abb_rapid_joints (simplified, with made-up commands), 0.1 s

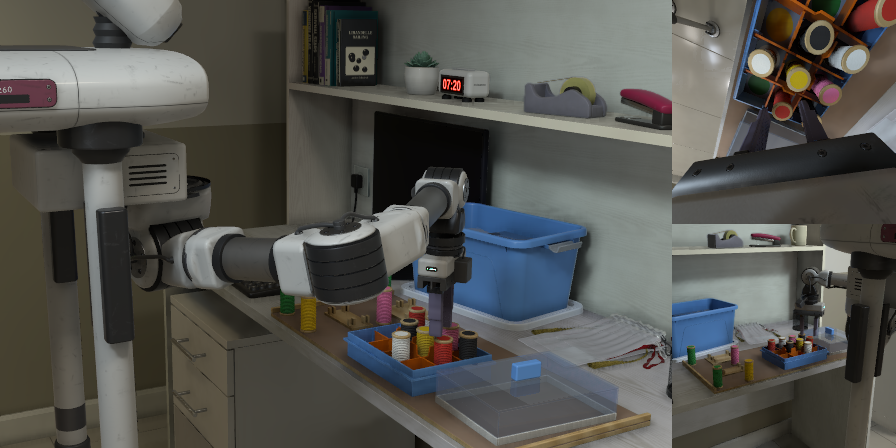R joints 76 97 -81 117 -80 94 -87, 653 -129 107, 1 0 -100, 79 61 1, 41. Torso joints 524. Base. Camera -170 -1272 579, 47 86 -22, 88 -48 1
MoveAbsJ [76.4,97.0,-81.0,116.6,-80.2,94.5,-86.5], v10, fine, tool0;
g_MoveTo 41.1;
Set_torso [524.5];
Set_base [0.0,0.0,0.0];

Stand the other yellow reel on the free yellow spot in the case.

MoveAbsJ [74.1,97.9,-80.1,119.4,-78.7,94.3,-81.3], v200, fine, tool0;
